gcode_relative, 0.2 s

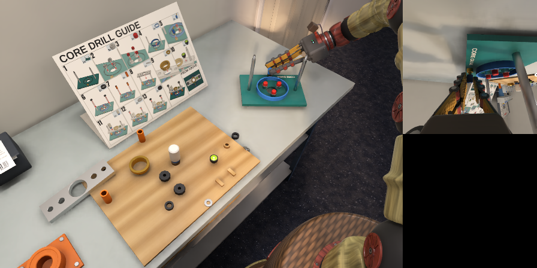R 585 -453 56, 54 65 -53, -77 63 -1, 16. Camera 170 294 700, 46 -42 -78, -69 -72 -1

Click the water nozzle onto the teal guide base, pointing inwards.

G91 G1 X0.9 Y0.5 Z2.1 A-5.1 B4.1 C-0.2 S13.9
